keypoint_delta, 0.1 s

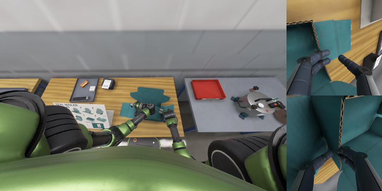R 176 930 314, -37 76 53, -86 -50 11, 7, tips 0 -11 144, 12 11 146, -12 15 146. L -96 895 333, -44 87 21, -80 -49 35, 19, tips 0 19 145, 12 -19 147, -12 -16 146. Base. Camera 983, 0 89 46, 100 0 0

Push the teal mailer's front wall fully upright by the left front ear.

R500500500515510498485492503t500490500i500509500m500506501 L499503500496497502503502499t500500500i500496501m500495501 B500500500
